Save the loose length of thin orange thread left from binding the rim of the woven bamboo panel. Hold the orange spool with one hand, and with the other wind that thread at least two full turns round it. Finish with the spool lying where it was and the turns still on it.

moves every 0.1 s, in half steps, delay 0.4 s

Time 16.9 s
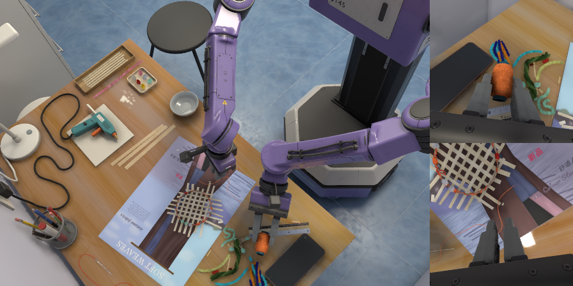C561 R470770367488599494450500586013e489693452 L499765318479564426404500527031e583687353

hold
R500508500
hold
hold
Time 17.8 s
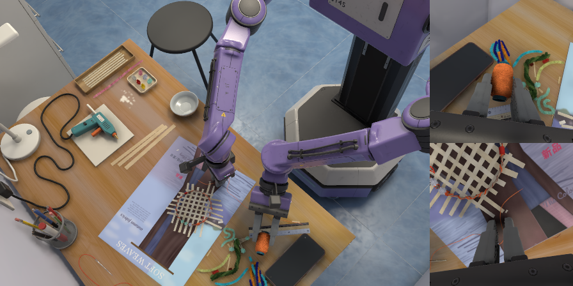C561 R470778366491599495448500585013e496701447 L499765319479564426404500527031e583687353

hold
R498506500
R498490500
R500470502
R503448506497500504500
R507434511495500507500
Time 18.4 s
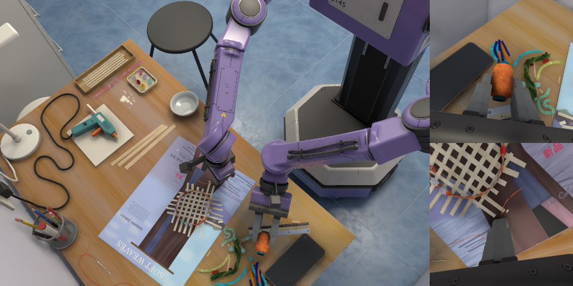C561 R470778366491599495448500585000e496701447 L499765318479564426404500527031e583687353

R510434515495500509500
R510444515495500509500
R507464509
hold
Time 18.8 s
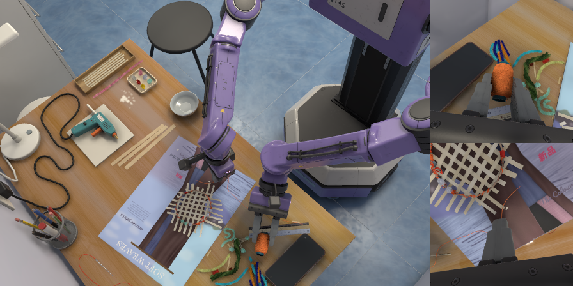C561 R470772367490599494448500585000e493697449 L499765318479564426404500527031e583687353

hold
hold
R500488502496492502500 L500484516498508500500
R503478506493484505500 L502468536494518503500
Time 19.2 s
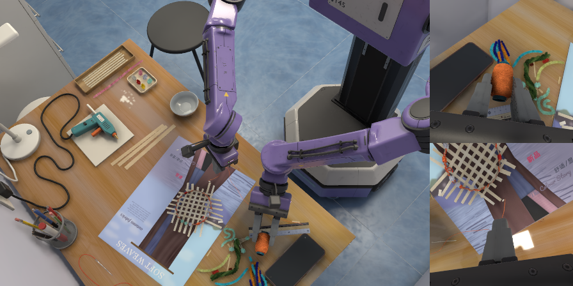C561 R472763369485598491447500585000e486688455 L499765318479564426404500527031e583687353

R503462510487474508500 L503446560493528505500
R503456512483468510500 L503434574491534507500
R503450512481464510500 L504428582489538507500
R503450512479462511500 L504428584489540507500
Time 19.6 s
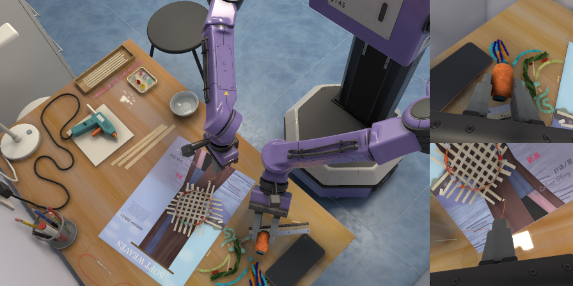C561 R472762369484598490446500584000e486688455 L499764320477564426404500530031e583687353

R505448511479462511500 L505430586489542507500
R505448511481462510500 L504432584491542507500
R507448511481462510500 L502440580491542507500
R508448513481462510500 L501448574493540509500
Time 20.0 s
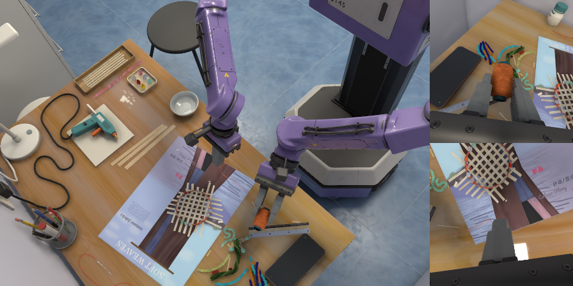C561 R472755371482596477430504572000e480682463 L500753332460558429413499549031e590678351

R506448513479462511500 L499458571493542511500
R506448513479462511500 L498464567495542511500
R506448513479462509500 L500468564495542511500
R508448515481462506500 L500472563497542510500
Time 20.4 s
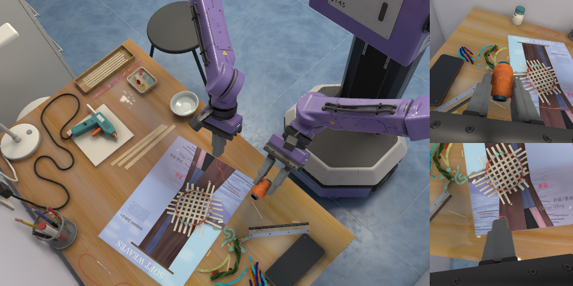C561 R473746373483591461415507553000e474677474 L501741347440552439428498569031e598671349

R508448517478464505500 L500476563497542512500
R508448519478464505500 L499478561499542512500
R508448519478462503500 L499482561499542512500
R511448521478462501500 L499482559499542512500
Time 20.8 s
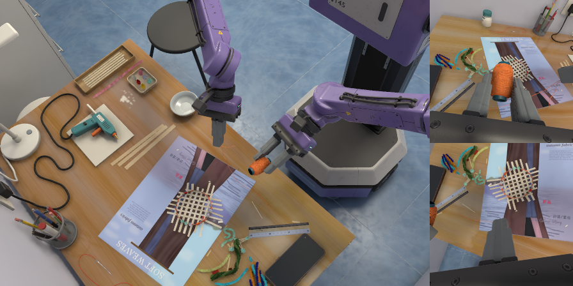C561 R474736375488584447405506531000e470675485 L501735359424546454447497585031e606669348

R511448523478462499500 L499484557499542512500
R509448525478462499500 L501484556499542512500
R509448525477462497500 L501486556499542510500
R509448527477462495500 L503486556499542510500
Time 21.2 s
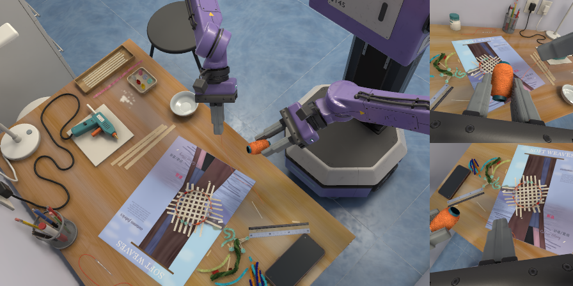C561 R476727378499576435401506508000e467676496 L501731370412540475470495595031e613672346

R510448529477464493500 L503486556499542512500
R510450531477464491500 L503488556499542512500
R512450533476464489500 L505486556499542512500
R510450535478462489500 L505486556501542512500
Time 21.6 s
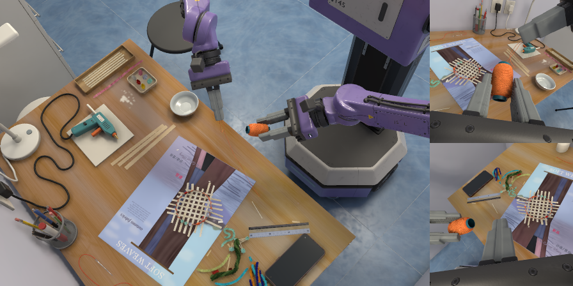C561 R478718383516566427401506484000e466680506 L501728380406534498496494600031e620676344

R510450535478462489500 L507486556501542512500
R510450535478462487500 L507486556499542512500
R510450535478462487500 L507486554499542512500
R511448537478462487500 L506488552499540510500
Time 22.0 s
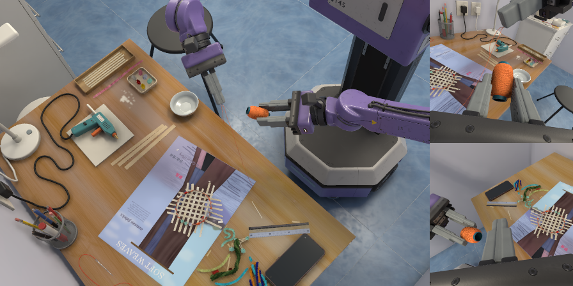C561 R480709388535554424407507463000e465686513 L501726390406527521521496598031e624682343

R511448539476462487500 L505490542501534508500
R513450537476462487500 L506490534501526508500
R520452534476462487500 L504494520
R531456526478464489500
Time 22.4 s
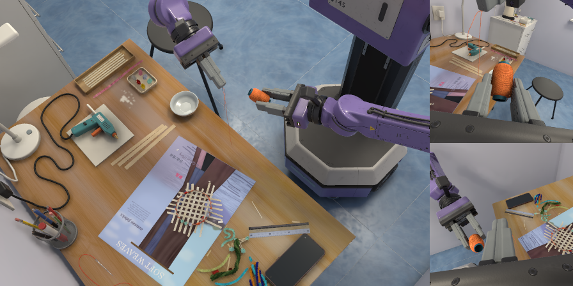C561 R481700394555541428419507442000e466690516 L503723400413521545545498589031e625691343

R548472510485472492500
R558488493491482495500 L500500500500502500500
R558502481
R550508478
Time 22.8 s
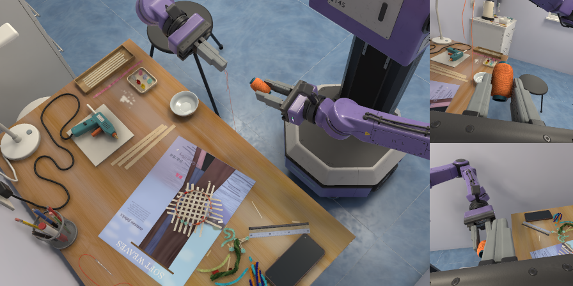C561 R484691401573527437434502425000e466693515 L503722405419518557557500582031e625699343

R532508484500500498500
hold
hold
hold
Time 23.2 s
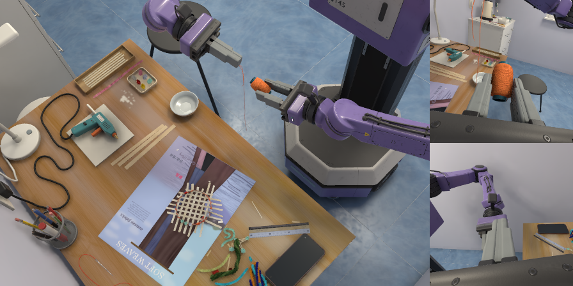C561 R493689400580521444442500418000e465694512 L504722405420518557558500581031e625700343

hold
hold
hold
hold
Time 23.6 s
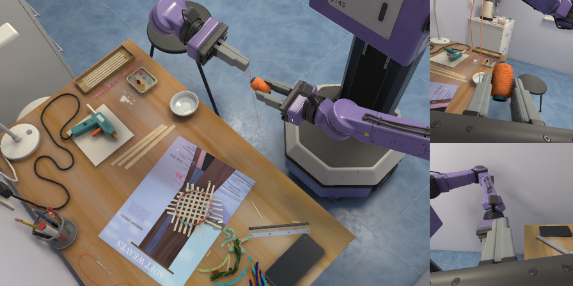C561 R496690398580521444442500418000e465695511 L503722405420518557558500581031e625700343

hold
hold
hold
hold
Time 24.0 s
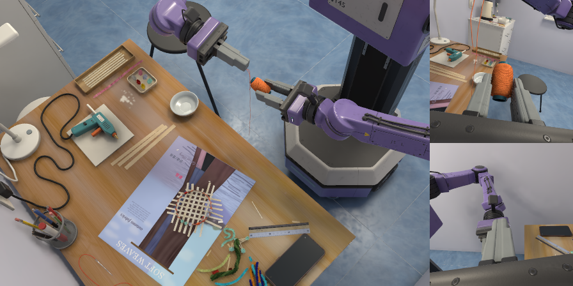C561 R496690398580521444442500418000e465695511 L503722405420518557558500581031e625700343

hold
hold
hold
hold
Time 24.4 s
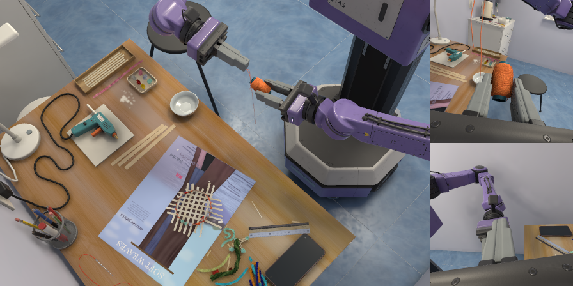C561 R496690398580521444442500418000e465695511 L503722405420518557558500581031e625700343

hold
hold
hold
hold
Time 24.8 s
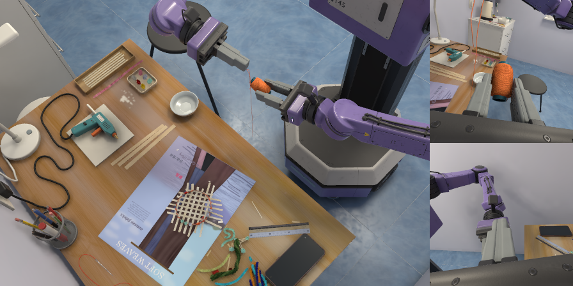C561 R496690398580521444442500418000e465695511 L503722405420518557558500581031e625700343

hold
hold
hold
hold
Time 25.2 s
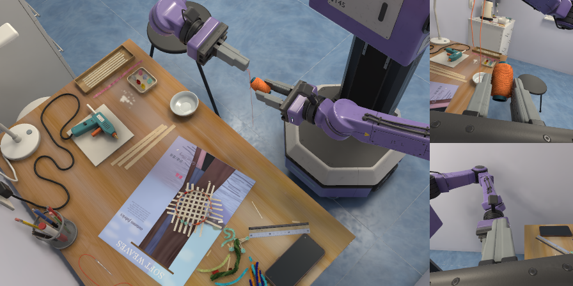C561 R496690398580521444442500418000e465695511 L503722405420518557558500581031e625700343

hold
hold
hold
hold
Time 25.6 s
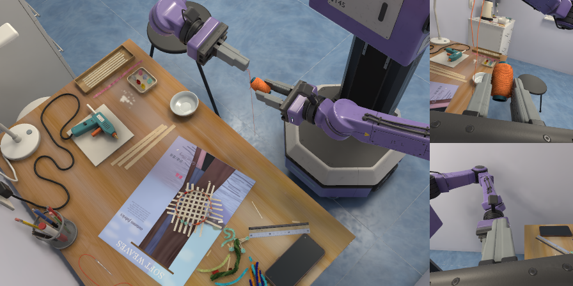C561 R496690398580521444442500418000e465695511 L503722405420518557558500581031e625700343

hold
hold
hold
hold
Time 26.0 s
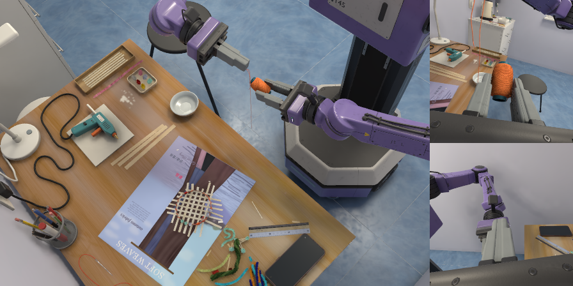C561 R496690398580521444442500418000e465695511 L503722405420518557558500581031e625700343

hold
hold
hold
hold
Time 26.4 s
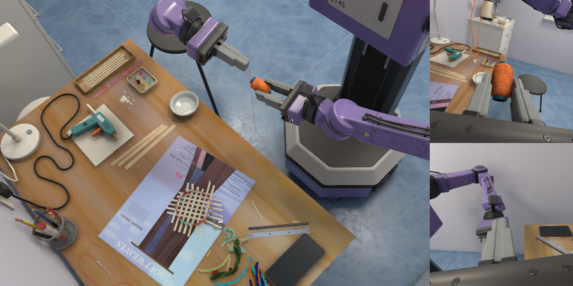C561 R496690398580521444442500418000e465695511 L503722405420518557558500581031e625700343

hold
hold
hold
hold
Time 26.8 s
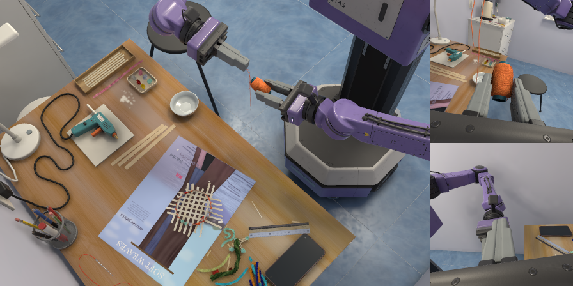C561 R496690398580521444442500418000e465695511 L503722405420518557558500581031e625700343

hold
hold
hold
hold
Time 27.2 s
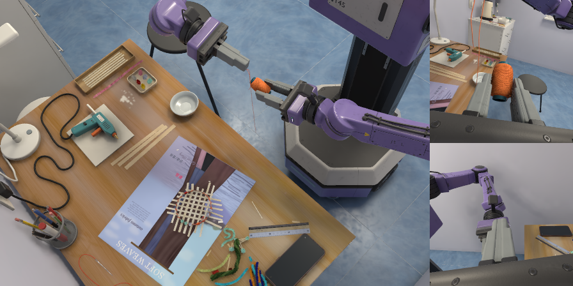C561 R496690398580521444442500418000e465695511 L503722405420518557558500581031e625700343

hold
hold
hold
hold
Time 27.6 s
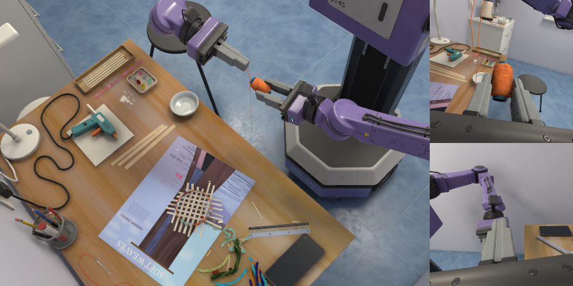C561 R496690398580521444442500418000e465695511 L503722405420518557558500581031e625700343

hold
hold
hold
hold
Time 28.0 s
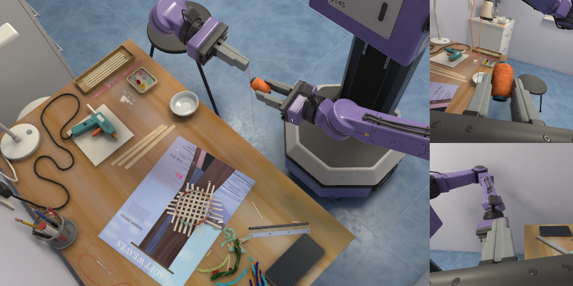C561 R496690398580521444442500418000e465695511 L503722405420518557558500581031e625700343

hold
hold
hold
hold
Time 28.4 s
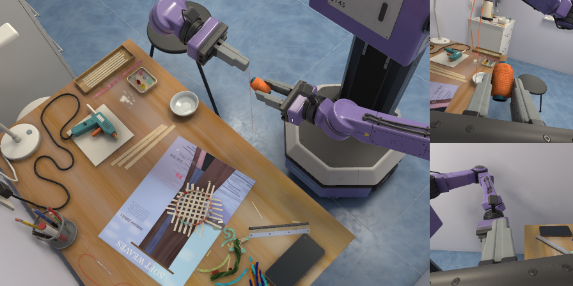C561 R496690398580521444442500418000e465695511 L503722405420518557558500581031e625700343

hold
hold
hold
hold
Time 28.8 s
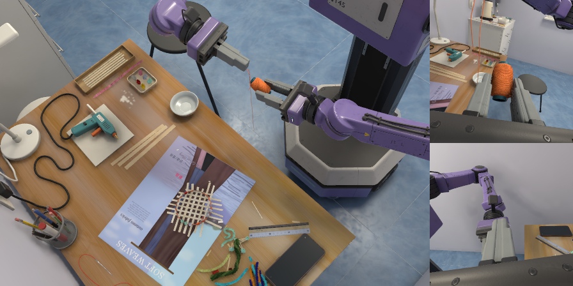C561 R496690398580521444442500418000e465695511 L503722405420518557558500581031e625700343

hold
hold
hold
hold
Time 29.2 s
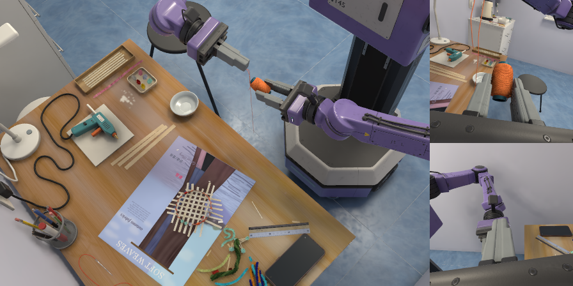C561 R496690398580521444442500418000e465695511 L503722405420518557558500581031e625700343

hold
hold
hold
hold
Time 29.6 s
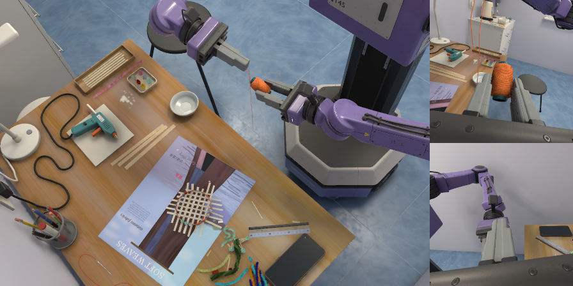C561 R496690398580521444442500418000e465695511 L503722405420518557558500581031e625700343

hold
hold
hold
hold
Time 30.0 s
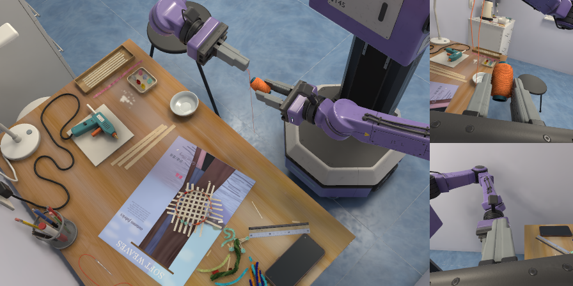C561 R496690398580521444442500418000e465695511 L503722405420518557558500581031e625700343

hold
hold
hold
R527492537
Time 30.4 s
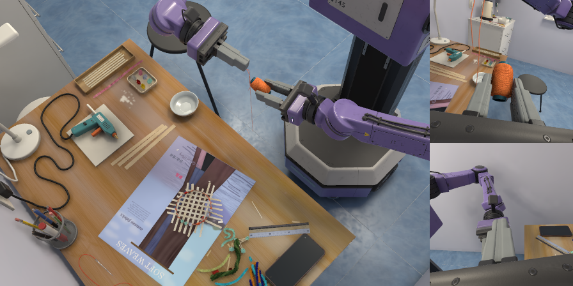C561 R496690398580521444442500418000e465695511 L503722405420518557558500581031e625700343

R551488574
R571496604 L500498502
R576514610
R573540606
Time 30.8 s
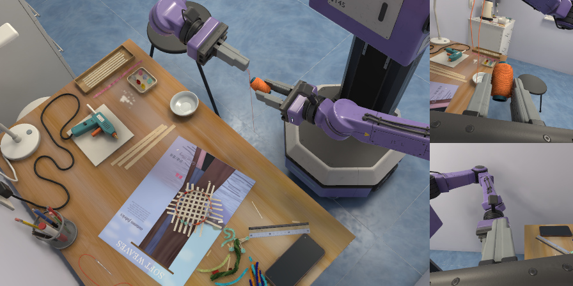C561 R496690398580521444442500418000e465695511 L503722405420518557558500581031e625700343

R568560596
R561582585
R553596574
R539608558
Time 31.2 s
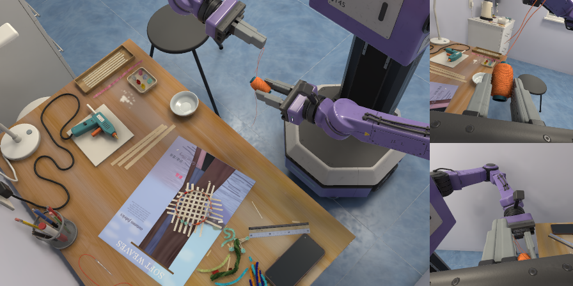C561 R508690415579521443442500419000e468695526 L503722405420518557558500581031e625700343

R523614543
R494616535
R465616530
R440614519
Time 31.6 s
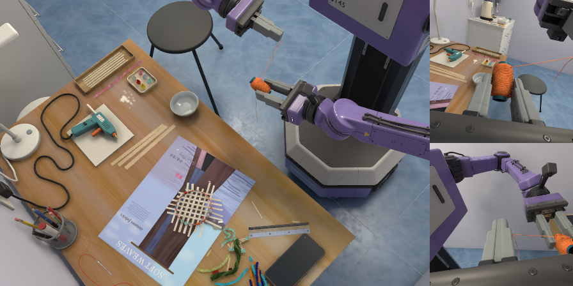C561 R518704430580520443442500419000e475695543 L503722405420518557558500581031e625700343

R426610505
R417602484
R413592466
R409578447
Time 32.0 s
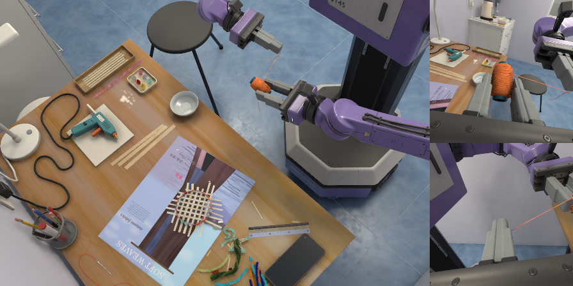C561 R516725436580520443442500419000e479696549 L503722405420518557558500581031e625700343

R407562431e469550413
R409544414
R413526402
R422506393
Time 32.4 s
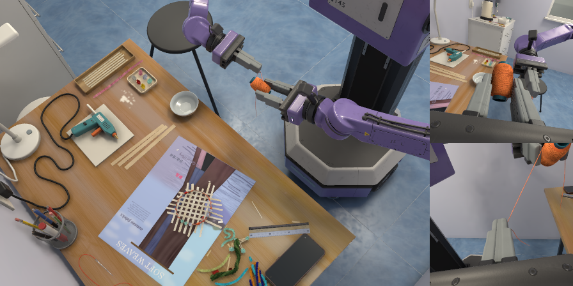C561 R502742433580520444443500418000e476702542 L503722405420518557558500581031e625700343

R430486386
R441466382
R453450381
R468432385
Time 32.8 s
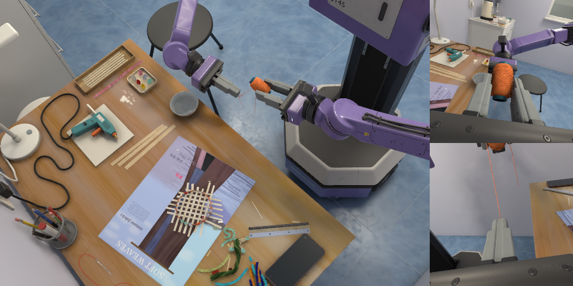C561 R486750418581520444443500418000e470710526 L503722405420518557558500581031e625700343

R478420390
R494406398
R507396406
R523388421
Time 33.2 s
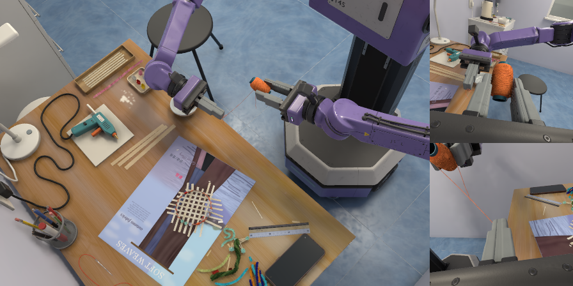C561 R476745398581520444443501418000e468712504 L503722405420518557558500581031e625700343

R536382435
R549380454
R559382469
R571386487
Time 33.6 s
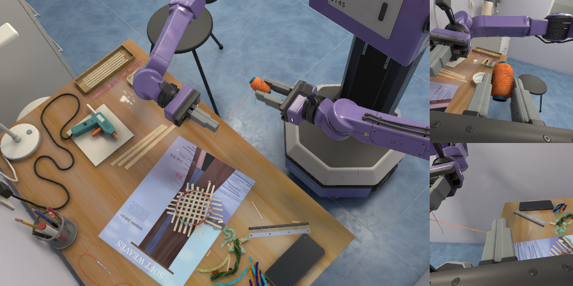C561 R475729381580521444443501418000e469707487 L503722405420518557558500581031e625700343

R579392502
R586398524
R589408539
R592422557e484470564
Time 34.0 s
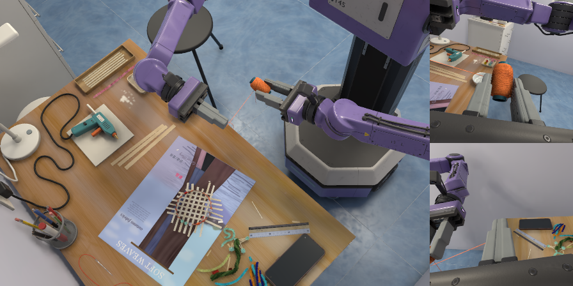C561 R483709373580521444443500418000e469699482 L503722405420517557558500581031e625700343

R593434569
R593452583
R585466588
R558482565
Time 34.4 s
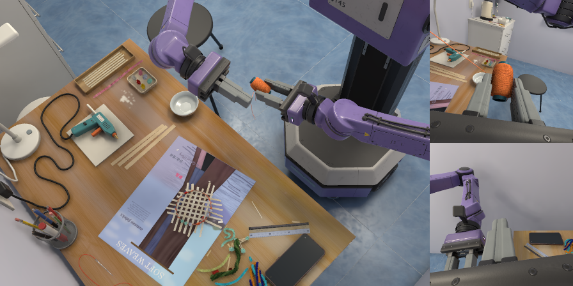C561 R498691377580521443442500418000e467694489 L503722405420517557558500581031e625700343

R528492535
hold
hold
hold
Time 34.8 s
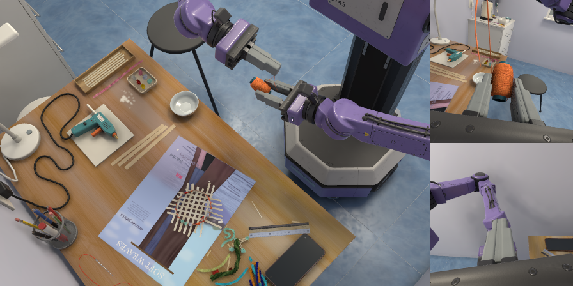C561 R514683391580521443442500419000e465690502 L503722405420517557558500581031e625700343

hold
R525504539
R548510577
R560522610
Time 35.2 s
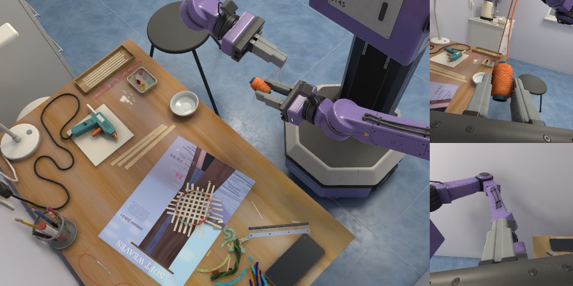C561 R516683393580521443442500418000e465690506 L503722405420518557558500581031e625700343

R555534618
R540554616
R527570607
R510588599
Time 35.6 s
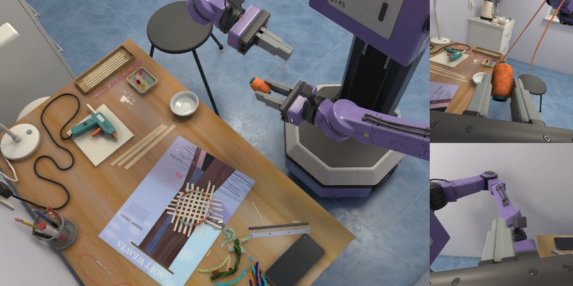C561 R521684401580521443442500419000e465690511 L503722405420517557558500581031e625700343

R495598591
R479606579
R465612563
R451616544
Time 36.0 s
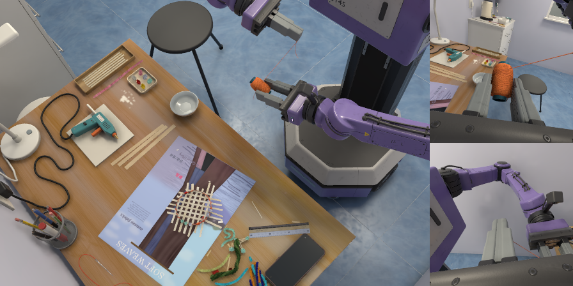C561 R528693420579521443442500419000e470693532 L503722405420518557558500581031e625700343

R437616528
R424612507
R418606490
R412594469
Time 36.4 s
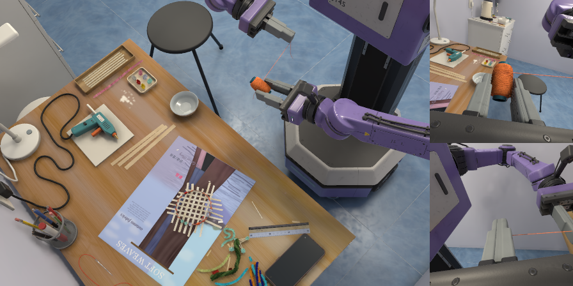C561 R524712434580520443442500419000e478694548 L503722405420518557558500581031e625700343

R409580451
R407562431
R411544414
R415522402
